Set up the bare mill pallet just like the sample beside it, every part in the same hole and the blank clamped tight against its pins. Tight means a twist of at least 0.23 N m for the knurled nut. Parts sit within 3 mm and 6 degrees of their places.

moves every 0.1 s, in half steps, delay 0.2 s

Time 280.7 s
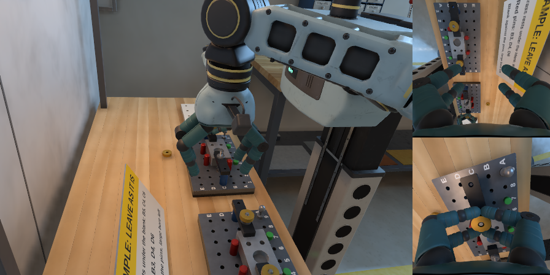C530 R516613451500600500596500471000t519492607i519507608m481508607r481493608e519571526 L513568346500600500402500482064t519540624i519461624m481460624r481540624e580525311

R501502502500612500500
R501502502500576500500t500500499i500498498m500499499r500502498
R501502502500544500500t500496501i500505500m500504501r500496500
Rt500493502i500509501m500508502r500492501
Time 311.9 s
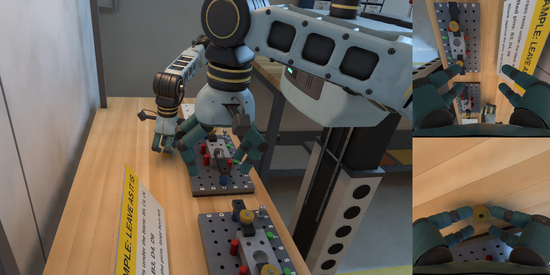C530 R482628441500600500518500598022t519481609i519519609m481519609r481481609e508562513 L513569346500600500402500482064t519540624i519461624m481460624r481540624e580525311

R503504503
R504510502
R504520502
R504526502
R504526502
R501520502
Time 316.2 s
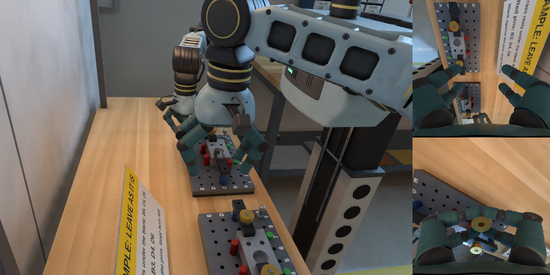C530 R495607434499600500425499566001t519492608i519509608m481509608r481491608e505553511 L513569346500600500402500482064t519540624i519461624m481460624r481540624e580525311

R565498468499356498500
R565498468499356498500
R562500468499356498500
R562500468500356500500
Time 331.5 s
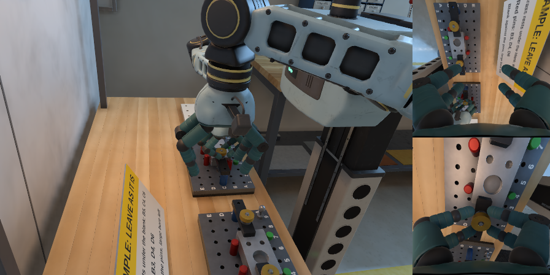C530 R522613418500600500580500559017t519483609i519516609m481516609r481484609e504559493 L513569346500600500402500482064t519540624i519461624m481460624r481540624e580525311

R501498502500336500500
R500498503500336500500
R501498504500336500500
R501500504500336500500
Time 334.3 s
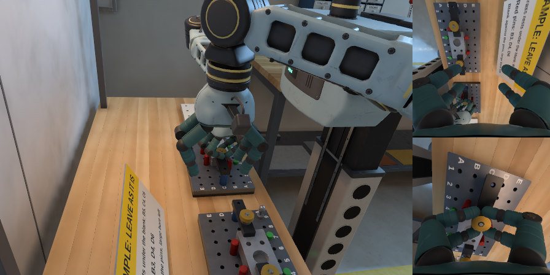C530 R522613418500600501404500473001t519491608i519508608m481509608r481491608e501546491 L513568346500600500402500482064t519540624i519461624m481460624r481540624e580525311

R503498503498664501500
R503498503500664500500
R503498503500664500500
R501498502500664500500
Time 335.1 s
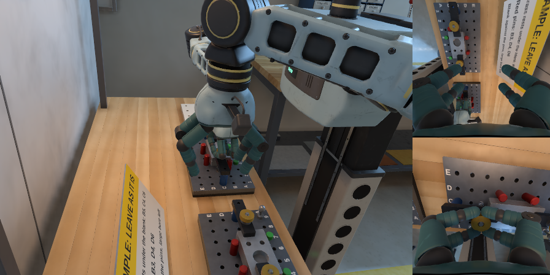C530 R522613418500600500491500600000t519491608i519508608m481508608r481492608e503554492 L513568346500600500402500482064t519540624i519461624m481460624r481540624e580525311

R501498502500664500500
R501498502500664500500
R501498502500664500500
R501498502500664500500
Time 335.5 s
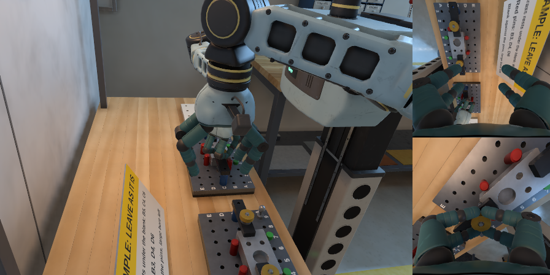C530 R522614418500600500571500570000t519491608i519508608m481508608r481492608e504558493 L513569346500600500402500482064t519540624i519461624m481460624r481540624e580525311

R501498502500664500500e516542500
R501498502500664500500
R501498502500664500500
R501498502500658500500
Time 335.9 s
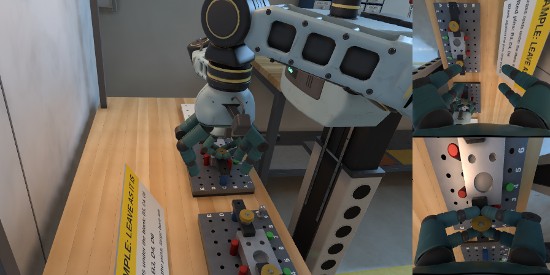C530 R522614418500600500600500490000t519491608i519508608m481508608r481492608e506564493 L513569346500600500402500482064t519540624i519461624m481460624r481540624e580525311

R501498502500638500500
R501498502500612500500t500503498
R500498503500576500500t500501499i500498498m500498498r500502498
R501498504500544500500t500496501i500504500m500503500r500496500
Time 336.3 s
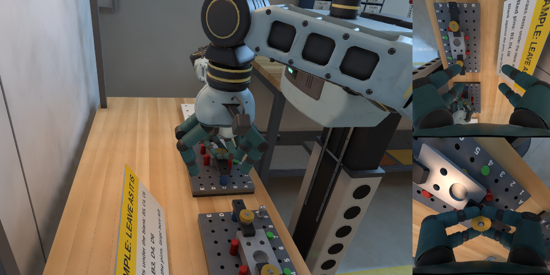C530 R522614418500600500564500423000t519491608i519508608m481508608r481492608e509570493 L513568346500600500402500482064t519540624i519461624m481460624r481540624e580525311

Rt500493501i500508501m500507501r500492501
Rt500493501i500508501m500507501r500492501
Rt500494501i500508501m500507501r500493501
R501500502t500498500i500505500m500504500r500497500
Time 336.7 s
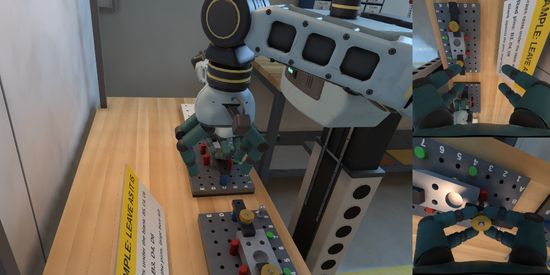C530 R522613419500600500548500412012t519485609i519514609m481514609r481486609e510571493 L513569346500600500402500482064t519540624i519461624m481460624r481540624e580525311

Ri500501500m500501500
Rt500501500r500501500
R501498502500496500500r500501500
R503498503500476500500i500499500
R503498503500448500500
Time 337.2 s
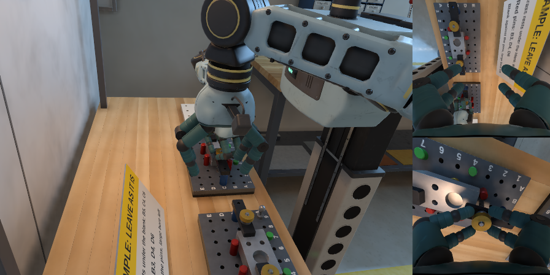C530 R522614418500600500548500412018t519483609i519517609m481517609r481483609e510571493 L513569346500600500402500482064t519540624i519461624m481460624r481540624e580525311

R503500503500408500500
R501500502500374500500
R501500502500352500500
R501498502500342500500
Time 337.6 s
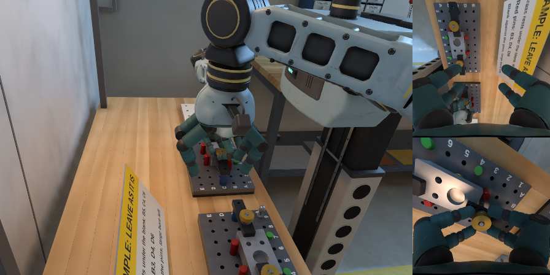C530 R522613419500600500566500425017t519484609i519516609m481517609r481484609e509570493 L513569346500600500402500482064t519540624i519461624m481460624r481540624e580525311

R501498502500338500500
R503498503500336500500
R501498504500334500500
R503498503500334500500
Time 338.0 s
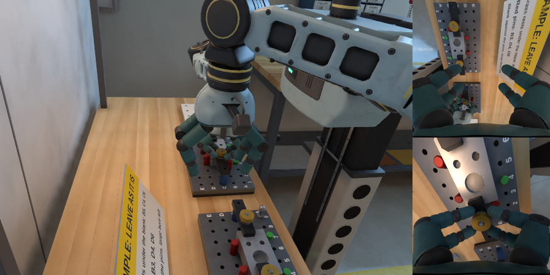C530 R522613418500600500600500508017t519484609i519516609m481517609r481484609e505563493 L513569346500600500402500482064t519540624i519461624m481460624r481540624e580525311

R501500502500334500500
R501500502500336500500
R501500502500336500500
R501498502500336500500
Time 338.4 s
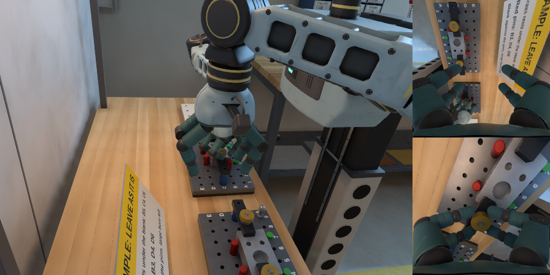C530 R522614418500600500557500582017t519484609i519516609m481517609r481484609e504557492 L513569346500600500402500482064t519540624i519461624m481460624r481540624e580525311

R503498503500336500500
R501498504500336500500
R500498503500336500500
R500498503500334500500
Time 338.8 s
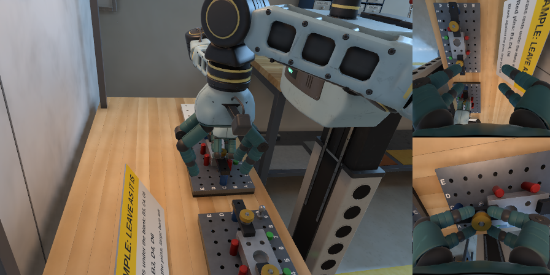C530 R522614418500600500483500599017t519484609i519516609m481517609r481484609e503554492 L513569346500600500402500482064t519540624i519461624m481460624r481540624e580525311

R501498502500334500500
R501500502500334500500
R501500502500336500500
R503500503502336499500
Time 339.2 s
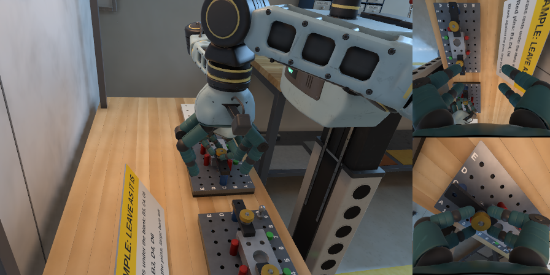C530 R522613418499600500413499549017t519484609i519516609m481517609r481484609e502549492 L513569346500600500402500482064t519540624i519461624m481460624r481540624e580525311

R503498503502336499500
R503498503502336499500
R501498502500336500500
R501500502500340500500t500505500i500495500m500495500r500505500
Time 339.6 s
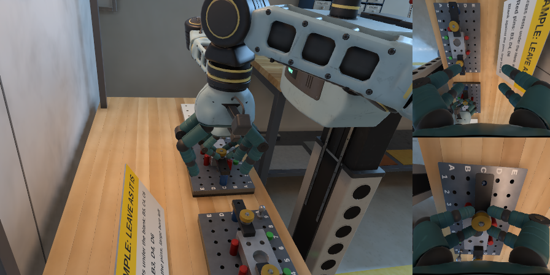C530 R522614419500600500411500454017t519484609i519516609m481517609r481484609e501545491 L513569346500600500402500482064t519540624i519461624m481460624r481540624e580525311

R500500503500360500500
R501498502500388500500t500505500i500495500m500495500r500505500
R501498502500430500500t500505500i500495500m500495500r500505500
R503500503500470500500t500500499i500500499m500495500r500505500
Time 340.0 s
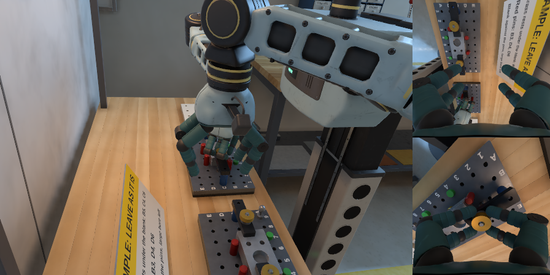C530 R522613418499600500474500403009t519488609i519513609m481513609r481487609e501543490 L513569346500600500402500482064t519540624i519461624m481460624r481540624e580525311

R501500502500514500500t500501498i500498498m500498498r500502498
R501500502500550500500t500502497i500496496m500497496r500504496
R501500502500592500500t500503498
R503498503500626500500t500502499i500497498
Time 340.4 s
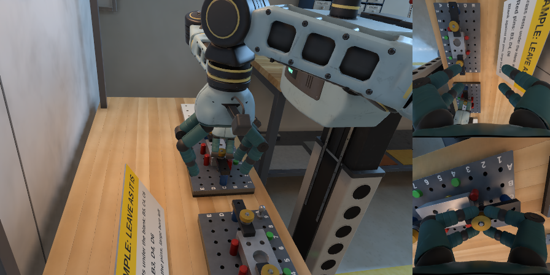C530 R522614418500600500489500401006t519489608i519511609m481510610r481490609e501543490 L513569346500600500402500482064t519540624i519461624m481460624r481540624e580525311

R503498503500648500500t500502499i500497499m500497498
R501498502500658500500i500496498m500496497r500504497
R501498502498662501500t500503499m500495497
R501498502498662501500
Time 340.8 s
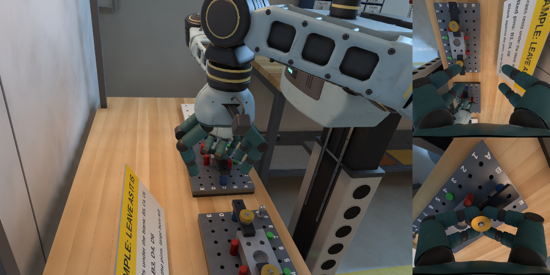C530 R522614418500600501432500427004t519490608i519510608m481510608r481491608e501545490 L513569346500600500402500482064t519540624i519461624m481460624r481540624e580525311

R503498503498664501500t500503498
R503498503498664501500
R501498502500664500500
R501498502500664500500
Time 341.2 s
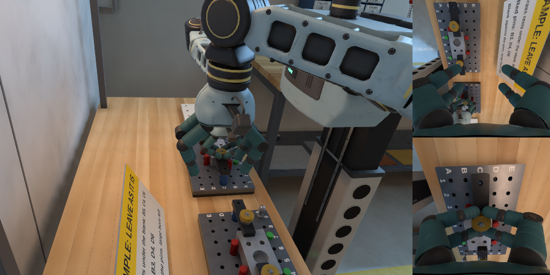C530 R522614418500600500400500505003t519491608i519509608m481509608r481491608e501548491 L513568346500600500402500482064t519540624i519461624m481460624r481540624e580525311

R501498502500664500500
R501498502500664500500
R501498502498664501500
R501498502498664501500
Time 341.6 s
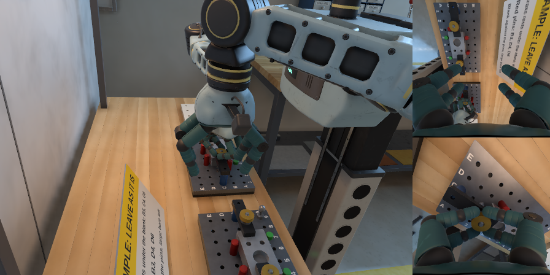C530 R522614418500600500432500573003t519491608i519509608m481509608r481491608e502551492 L513568346500600500402500482064t519540624i519461624m481460624r481540624e580525311

R501498502500662500500
R503498503500662500500
R503498503500664500500
R501498502500664500500
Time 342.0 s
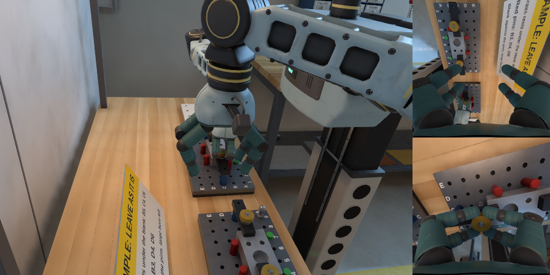C530 R522614418500600500524500597003t519491608i519509608m481509608r481491608e503556493 L513569346500600500402500482064t519540624i519461624m481460624r481540624e580525311

R501498502500664500500
R501498502500664500500
R503498503500664500500
R501498502500664500500
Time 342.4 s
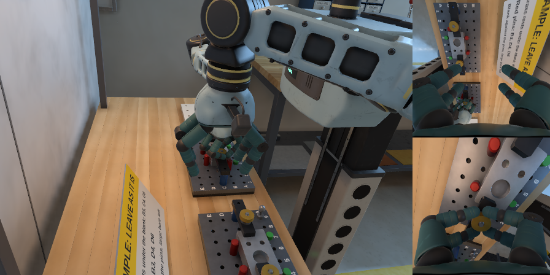C530 R522614418500600500590500544003t519491608i519509608m481509608r481491608e505561493 L513569346500600500402500482064t519540624i519461624m481460624r481540624e580525311

R503498503500664500500
R501498502500658500500
R503498503500638500500
R501498502500612500500t500502499i500497498m500497498
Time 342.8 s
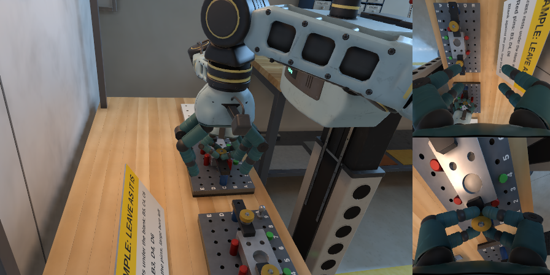C530 R522614418500600500595500469003t519491608i519509608m481509608r481491608e507565493 L513569346500600500402500482064t519540624i519461624m481460624r481540624e580525311

R501498502500576500500t500501499i500499499m500499499r500501499
R501498502500544500500t500499500i500501500m500501500r500499500
Rt500497500i500503500m500503500r500497500
Rt500495500i500505500m500505500r500495500
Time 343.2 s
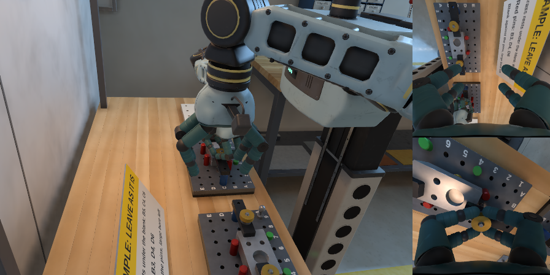C530 R522614418500600500553500415003t519490608i519510608m481510608r481491608e509571493 L513569346500600500402500482064t519540624i519461624m481460624r481540624e580525311

hold
Ri500504500r500496500
Ri500502500
Rt500499500m500501500
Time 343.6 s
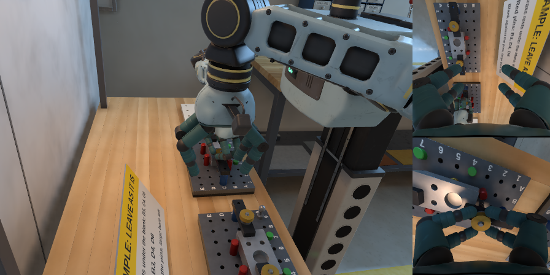C530 R522614418500600500548500412013t519485608i519514608m481514609r481486608e509571493 L513569346500600500402500482064t519540624i519461624m481460624r481540624e580525311

R501498504500496500500
R501498504500476500500t500499501i500501501
R503498503500448500500r500499501
R503500503500408500500
R501500502498374501500m500501500
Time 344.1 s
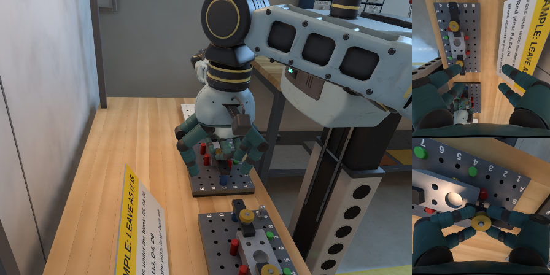C530 R522614419500600500553500415016t519484609i519516609m481515609r481484608e509570493 L513569346500600500402500482064t519540624i519461624m481460624r481540624e580525311

R500500503500352500500
R501498502500342500500
R501498502500338500500
R501498502500336500500
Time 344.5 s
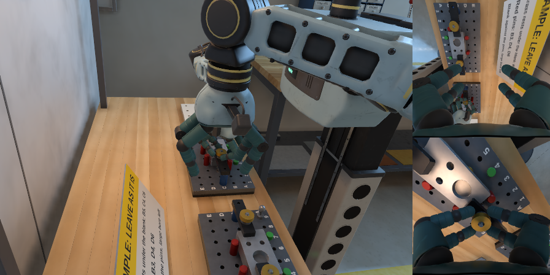C530 R522614419500600500594500465016t519484609i519516609m481516609r481484609e506565493 L513569346500600500402500482064t519540624i519461624m481460624r481540624e580525311

R503498503500334500500
R503498503500334500500
R503498503500336500500
R501500502500336500500
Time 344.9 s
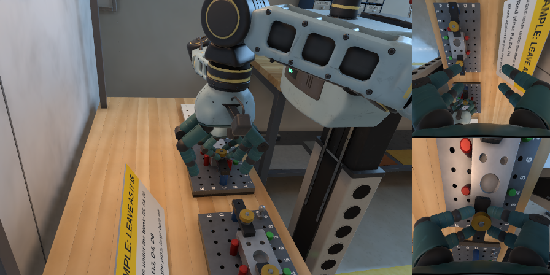C530 R522614418500600500587500550016t519484609i519516609m481516609r481484609e504559493 L513569346500600500402500482064t519540624i519461624m481460624r481540624e580525311

R500500503500336500500
R500498503500336500500
R500498503500336500500
R503498503500334500500
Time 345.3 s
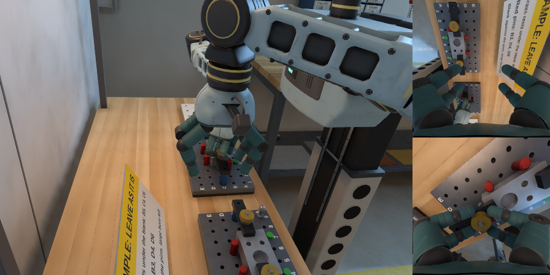C530 R522614418500600500516500599016t519484609i519516609m481516609r481484609e503554492 L513569346500600500402500482064t519540624i519461624m481460624r481540624e580525311

R501498502500334500500
R503500503500334500500
R501498502500336500500
R501500502500336500500
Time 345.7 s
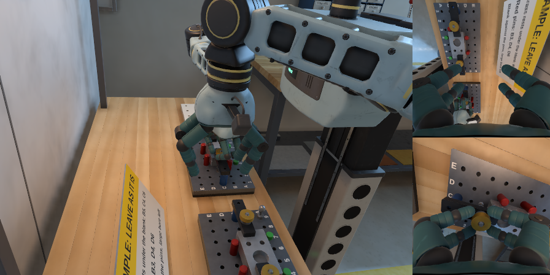C530 R522614418499600500434499575016t519484609i519516609m481516609r481484609e502550492 L513569346500600500402500482064t519540624i519461624m481460624r481540624e580525311

R501498502500336500500
R501500502502336499500
R500498503502336499500
R500498503502336499500
